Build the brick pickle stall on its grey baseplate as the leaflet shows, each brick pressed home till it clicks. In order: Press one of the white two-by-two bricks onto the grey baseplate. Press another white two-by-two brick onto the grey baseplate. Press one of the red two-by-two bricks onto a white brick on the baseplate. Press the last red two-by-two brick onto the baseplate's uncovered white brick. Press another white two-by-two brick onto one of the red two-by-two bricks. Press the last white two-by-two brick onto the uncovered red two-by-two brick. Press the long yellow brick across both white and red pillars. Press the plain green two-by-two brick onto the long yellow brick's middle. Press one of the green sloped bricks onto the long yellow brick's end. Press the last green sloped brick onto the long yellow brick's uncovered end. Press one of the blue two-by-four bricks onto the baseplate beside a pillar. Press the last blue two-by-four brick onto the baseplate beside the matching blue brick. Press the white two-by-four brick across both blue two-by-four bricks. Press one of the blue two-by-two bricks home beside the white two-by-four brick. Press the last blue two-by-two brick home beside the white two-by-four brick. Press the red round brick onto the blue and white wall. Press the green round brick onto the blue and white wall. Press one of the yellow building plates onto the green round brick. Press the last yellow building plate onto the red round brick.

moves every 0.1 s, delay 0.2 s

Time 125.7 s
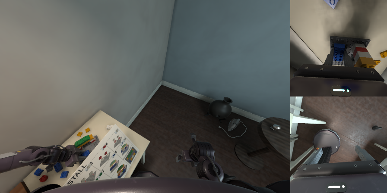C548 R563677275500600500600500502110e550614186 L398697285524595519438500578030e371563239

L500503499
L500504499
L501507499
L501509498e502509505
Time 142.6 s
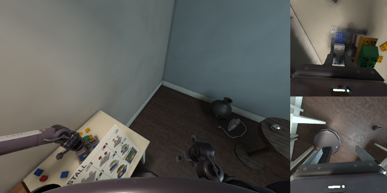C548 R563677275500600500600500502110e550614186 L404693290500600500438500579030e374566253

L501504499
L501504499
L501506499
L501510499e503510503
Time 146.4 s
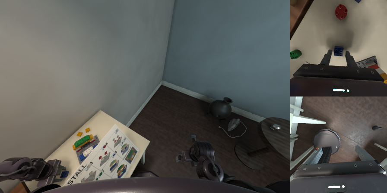C548 R563677275500600500600500502110e550614186 L375699259501600500488500599045e370560231

L501505499500500501475
hold
hold
hold
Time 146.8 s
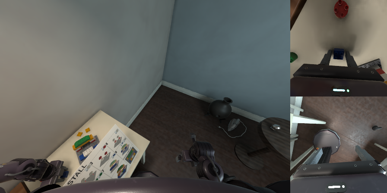C548 R563677275500600500600500502110e550614186 L376702259500600500488500599045e370562233

hold
hold
hold
hold
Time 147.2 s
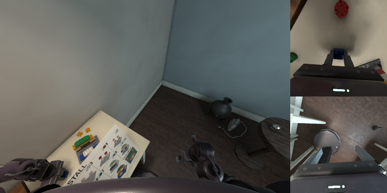C548 R563677275500600500600500502110e550614186 L375702259500600500488500599030e370562234

L501498499
L501491499
L502484500501499500500
L506477505500495500500
L511473511500490500500
L517472519500486500500
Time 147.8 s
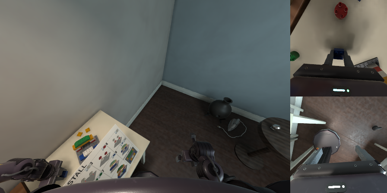C548 R563677275500600500600500502110e550614186 L376699259500600500487500599030e370559230

L522474525500483500500
L526482530500479500500
L528492532500478500500
L524504528500482500500
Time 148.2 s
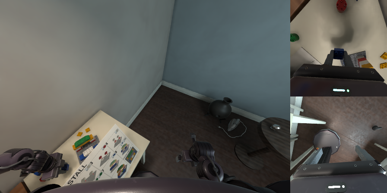C548 R563677275500600500600500502110e550614186 L382687268500600501468499595030e370556226

L518512521500487499500
L512514513500491499500
L508512507500494500500
L505510502
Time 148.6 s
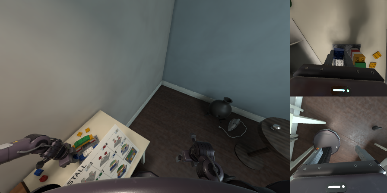C548 R563677275500600500600500502110e550614186 L392688280500600500443500582030e370561236

L502507500
L501503500
hold
L501499499500499500500
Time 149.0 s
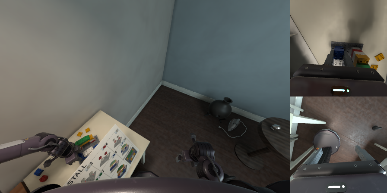C548 R563677275500600500600500502110e550614186 L394693282500600500439500579030e371564241

hold
hold
hold
hold
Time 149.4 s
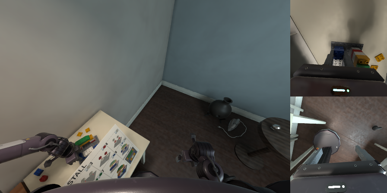C548 R563677275500600500600500502110e550614186 L394693282500600500438500578030e371564242

hold
L502500501
L503501502
L502502501
L501502499
L501502499
L501503499
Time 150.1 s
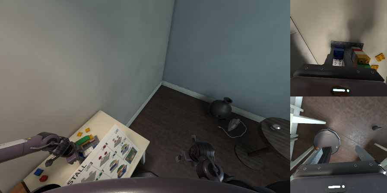C548 R563677275500600500600500502110e550614186 L395694283500600500438500578030e372565243

L501506499
L501508499
L501507499
L501506499
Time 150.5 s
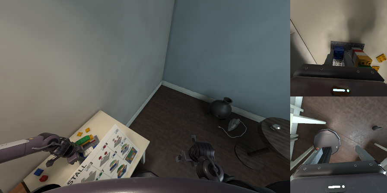C548 R563677275500600500600500502110e550614186 L394696283500600500438500578030e372566244

hold
hold
L501503499
L501500499500500500515
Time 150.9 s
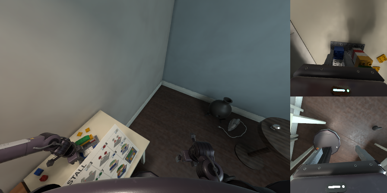C548 R563678275500600500600500502110e550614186 L394696283500600500438500578030e372566245

hold
hold
hold
hold
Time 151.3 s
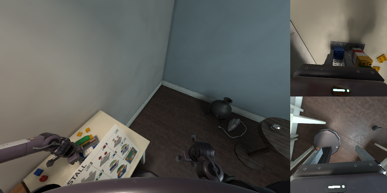C548 R563677275500600500600500502110e550614186 L395696283500600500438500578031e372566244

hold
L501497499
L501491499
L500483499500501501500
L496474498499505502500
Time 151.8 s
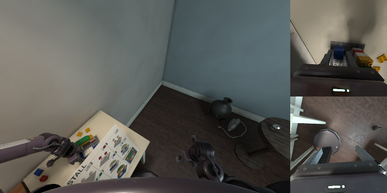C548 R563677275500600500600500502110e550614186 L395696282500600500438500578045e372566244

L490467495498509504500
L480466491496512506500
L471470487495515508500
L462478485495518509500
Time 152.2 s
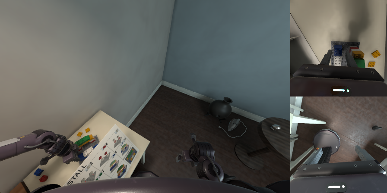C548 R563677275500600500600500502110e550614186 L391683281496600498446499584045e370560235

L455486483496520510500
L449496481496521511500
L447505480497521511500
L447512481498521511500
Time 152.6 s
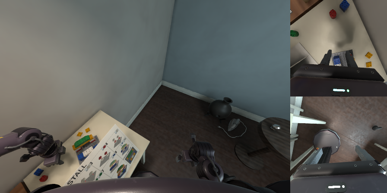C548 R563677275500600500600500502110e550614186 L376675276483598495468500595045e370556228

L448517482500521512500
L452523484501521512500
L456526485501520512500
L465523489502517510500
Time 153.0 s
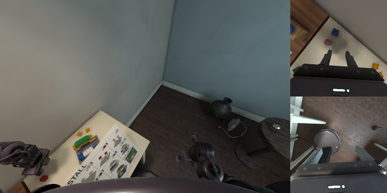C548 R563677275500600500600500502110e550614186 L352680268465594500499500600045e370554223

L476517492502513507500
L485512495502509504500
L492508497502505503500
L497504498501502502500
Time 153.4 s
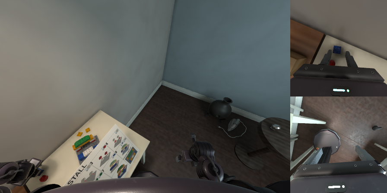C548 R563677275500600500600500502110e550614186 L336691263454588511525501597045e370557228

L500501498500501500500
hold
L501499499
hold
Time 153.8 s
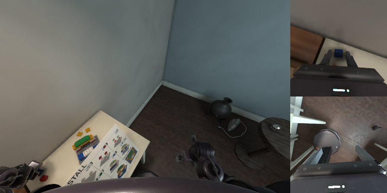C548 R563677275500600500600500502110e550614186 L333693263452587515530500595045e370559229

hold
L501508500
L501516500
L501515500
L501511500
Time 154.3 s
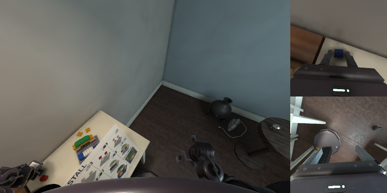C548 R563677275500600500600500502110e550614186 L333696263453587515530500595045e370560231

L501507499
L501503498500500501475
hold
hold
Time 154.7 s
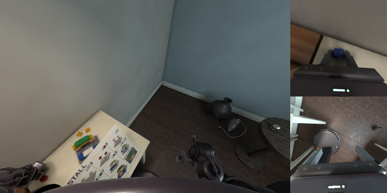C548 R563677275500600500600500502110e550614186 L333701263452587515530500595045e371565235

hold
hold
hold
L501498500
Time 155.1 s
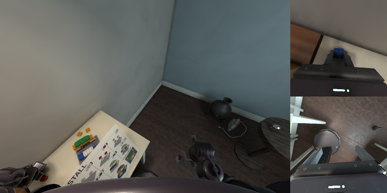C548 R563677275500600500600500502110e550614186 L333701263452586515530500595030e371565235

L501492500
L503484500500499500500
L512478503500496500500
L523475509501492500500
L533472514500489500500
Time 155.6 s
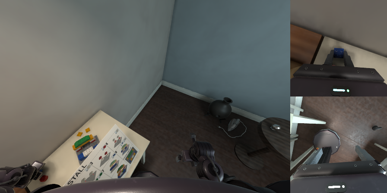C548 R563677275500600500600500502110e550614186 L334696263452587514528500596030e371563233

L540471517500487500500
L547472520500484500500
L552473522499482500500
L555475524499482500500
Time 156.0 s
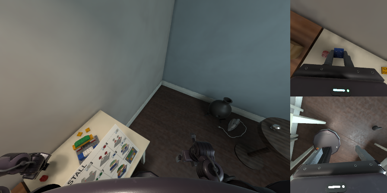C548 R563677275500600500600500502110e550614186 L349684270450587506511499599030e370557228

L555476524499482500500
L554478523499482501500
L553482522499483501500e514517556
L546487518500486500500e517501556
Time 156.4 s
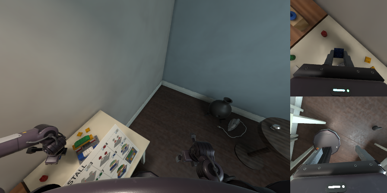C548 R563677275500600500600500502110e550614186 L376672281451587491482500598030e372565244

L535491514500489500500e519490551
L529494512499490500500e519488544
L528495511499491500500e521491539
L533502513500489500500e527493542
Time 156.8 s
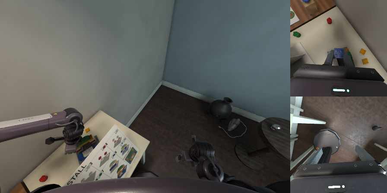C548 R563677274500600500600500502110e550614185 L391668288453587483466500594030e377564261

L541512516500485500500e538500548
L540524516500485500500e541510543
L532537512500488500500e536522530
L521539507500492500500e528525518
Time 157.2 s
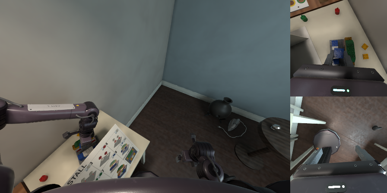C548 R563677275500600500600500502110e550614185 L408674295458587473446500584030e394563285

L513533503501495500500
L506525501501497499500
L502518500e506515500
L501511500e503510499
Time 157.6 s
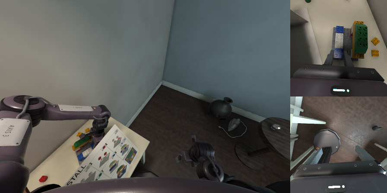C548 R563677274500600500600500502110e550614185 L414688297460586469439500579030e403571289

Le502505500
hold
hold
hold
